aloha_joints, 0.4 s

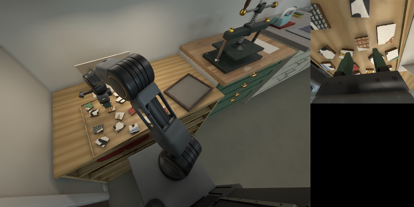R joints -23 34 93 0 53 -64, 517 195 93, 0 0 -100, 100 -5 0, 52. Torso joints 448. Base. Head -27 54. Camera 5 133 666, 52 -27 -81, -46 -89 0
[-0.404, 0.591, 1.615, -0.001, 0.933, -1.115, 0.55, 0.448, 0.000, 0.000, 0.000, -0.476, 0.943]

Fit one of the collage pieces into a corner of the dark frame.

[-0.401, 0.661, 1.632, -0.001, 0.845, -1.118, 0.54, 0.448, 0.000, 0.000, 0.000, -0.476, 0.942]
